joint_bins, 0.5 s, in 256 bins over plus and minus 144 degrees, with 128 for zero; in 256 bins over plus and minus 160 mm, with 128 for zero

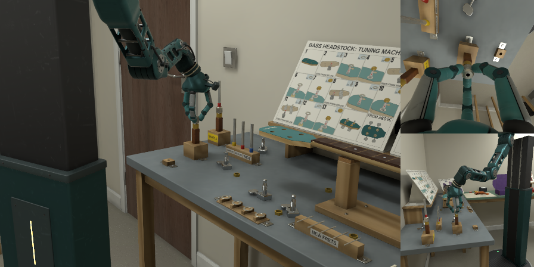R joints -16 38 62 -33 -80 -122, 609 87 983, -3 0 -100, -74 67 2, 19, tips 0 -17 151, 16 9 152, -15 8 152. Torso joints 815. Base. Camera -754 -760 1362, 82 50 -26, 52 -85 0

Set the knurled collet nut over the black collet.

128 141 101 125 116 166 6 128 127 128 128 128 128 128 128 128 128 128 128 128
